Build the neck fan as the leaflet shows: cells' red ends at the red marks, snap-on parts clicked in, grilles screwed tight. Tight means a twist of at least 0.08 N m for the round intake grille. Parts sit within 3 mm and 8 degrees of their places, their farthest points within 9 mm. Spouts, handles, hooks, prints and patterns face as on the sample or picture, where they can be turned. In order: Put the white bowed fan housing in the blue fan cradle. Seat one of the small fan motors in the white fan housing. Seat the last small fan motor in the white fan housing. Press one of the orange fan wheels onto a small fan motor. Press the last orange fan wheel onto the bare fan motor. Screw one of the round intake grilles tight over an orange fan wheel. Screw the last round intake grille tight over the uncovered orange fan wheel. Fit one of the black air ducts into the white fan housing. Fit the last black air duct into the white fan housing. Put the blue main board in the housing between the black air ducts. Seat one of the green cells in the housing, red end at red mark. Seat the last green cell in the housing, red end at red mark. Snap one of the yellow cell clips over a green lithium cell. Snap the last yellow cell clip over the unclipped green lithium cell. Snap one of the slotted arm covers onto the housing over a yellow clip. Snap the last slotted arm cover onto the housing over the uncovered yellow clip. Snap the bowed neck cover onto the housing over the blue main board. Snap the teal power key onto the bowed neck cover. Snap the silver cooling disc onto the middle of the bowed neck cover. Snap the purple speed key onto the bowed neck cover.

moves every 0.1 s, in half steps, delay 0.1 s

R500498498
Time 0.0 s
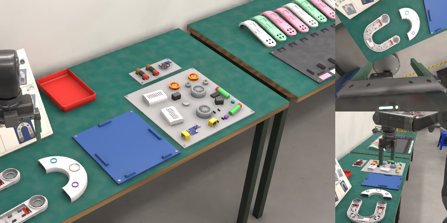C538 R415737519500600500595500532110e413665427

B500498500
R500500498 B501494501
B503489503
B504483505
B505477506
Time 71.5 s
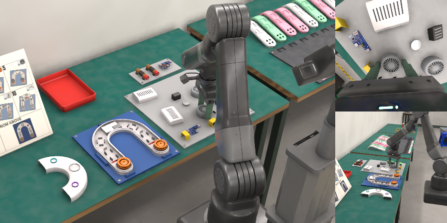C538 R551806645500600500471500596057e550678583

hold
R502498498500500500493
R502498498500500500504
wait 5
R500468498
R496440494500496500500
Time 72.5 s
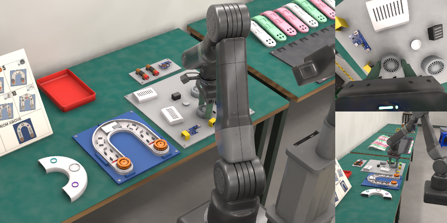C538 R551806645500600500471500596057e551678583

R477436468500472500500
R457452441500444500500
R444470427500424500500
R439486419500412500500
R439494417500408500500
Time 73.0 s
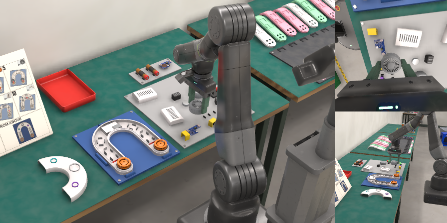C538 R541793633500600500432500574057e551671568

R439498419500408500500
R439500419498410500500
R437500419498410502500
R437500419500408502500
R439500419500410500500
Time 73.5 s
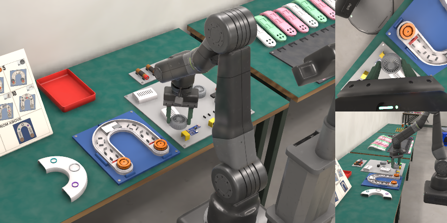C538 R524793611500600500400500496057e548667553

R446504426498422500500
R453506438498440502500
R466508457498466502500
R480510472500486500500
R491508487
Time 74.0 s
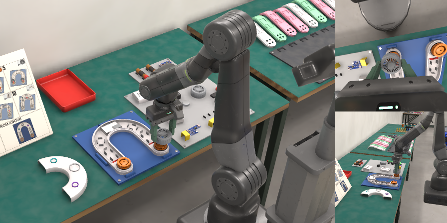C538 R512794595500600500417500445057e547665545

hold
hold
hold
hold
R500500502
hold
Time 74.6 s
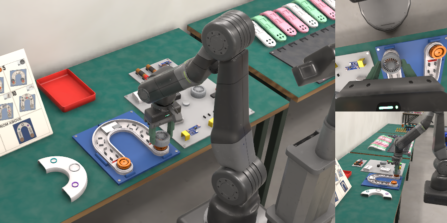C538 R511795594500600500417500444057e546666545

hold
hold
R502514500
R502530500
R502532500
R502522498
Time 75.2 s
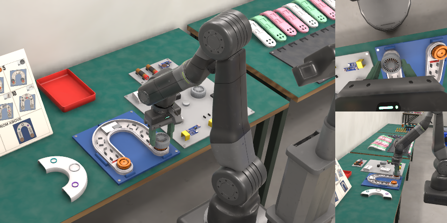C538 R511798594500600500417500444057e543667547

R502510498
hold
hold
R502502500500520500500
R502502500500544500500
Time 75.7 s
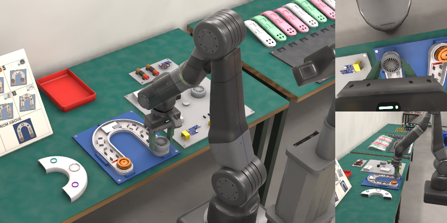C538 R511801594500600500417500444057e541667549

R502502500500574500500
R502502500500598502500
R500502500500608502500
R500502500500610500500
R500502500500612500500
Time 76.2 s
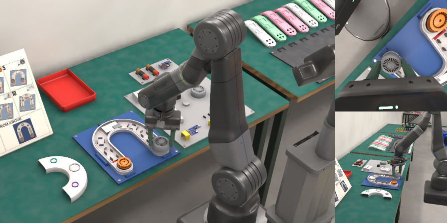C538 R511801594500600500401500512057e541667549

R500502500500612502500
R500502500500612500500
R500502500500612500500
R500502500500612502500
R502502500500612500500
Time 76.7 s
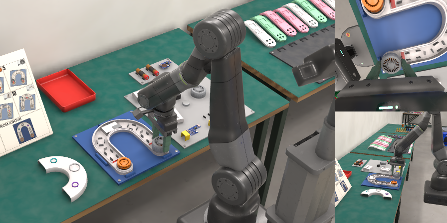C538 R511801594500600500459500591057e541667549

R500500500500612500500
R500500500500612500500
R500500500500612500500
R500500500500612500500
R502500500500610500500
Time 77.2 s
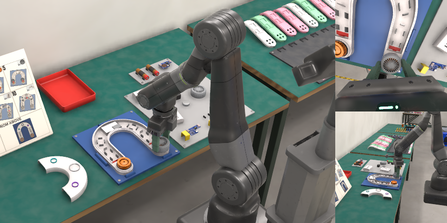C538 R511801594500600500559500581057e541667549

R502500500500610500500
R502500500500612500500
R502500500500610500500
R502500500500610500500
R502500500500610500500
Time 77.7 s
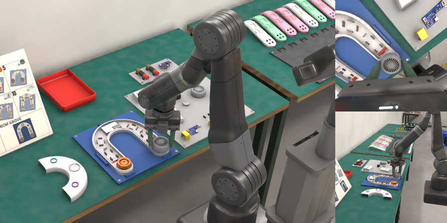C538 R511801594500600500600500491057e541667549

R502500500500610500500
R502500500500612500500
R502500500500612500500
R502500500500610500500
R502500500500610500500
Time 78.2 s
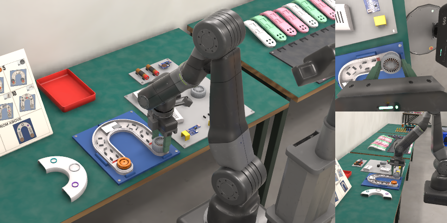C538 R511801594500600500543500410057e541667549

R502500500500606500500
R502500500500584500500
R502500500500558500500
R502500500500530500500
hold
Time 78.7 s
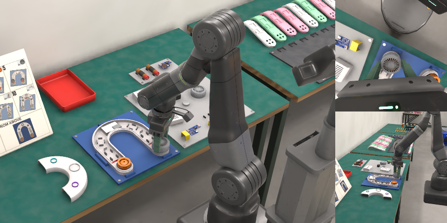C538 R511802594500600500462500408057e541667549

hold
R502500500500500500510
R502500500500500500509
hold
hold
R500500500500496500500
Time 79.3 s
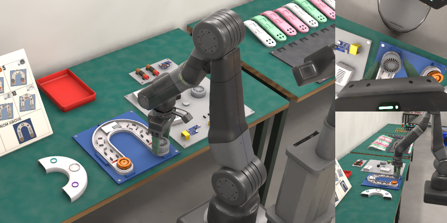C538 R512802594500600500457500410066e541667549

R500500500500480500500
R500498500500458502500
R502498500500428502500
R502500498500402500500
R500500498500390500500
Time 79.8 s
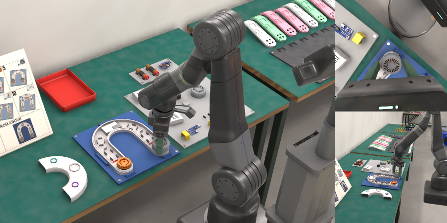C538 R512802594500600500497500400066e541667549

R500498500500388500500
R500498500502390500500
R500500500502390500500
R502500500500388500500
R502498500500388500500
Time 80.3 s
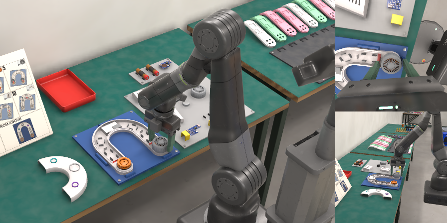C538 R511802594500600500585500447066e541667549

R500498498500390500500
R500500498500390500500
R500500500500388500500
R502500500500388500500
R502498500502390500500
